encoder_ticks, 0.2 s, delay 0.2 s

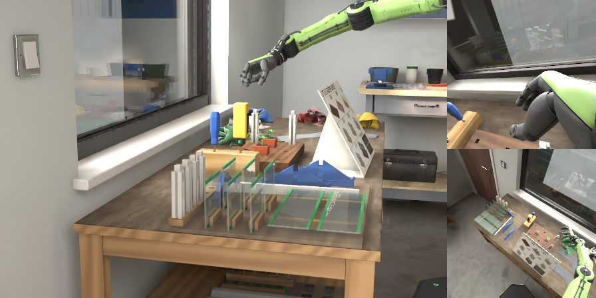R joints -32 78 35 28 158, 318 -815 260, 72 17 -67, 21 -98 -1, 34, tips 15 22 125, 24 71 126, 6 71 125, -10 41 66. Torso joints 829. Base. Camera 2365 68 451, -88 -43 -19, -44 90 0
1686,2939,2442,2363,3845,34,15,22,125,24,71,126,6,71,125,-10,41,66,829,0,0,2048

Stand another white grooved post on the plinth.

1684,2940,2447,2358,3847,34,15,23,125,24,71,126,6,70,125,-10,41,66,829,63,1,2063
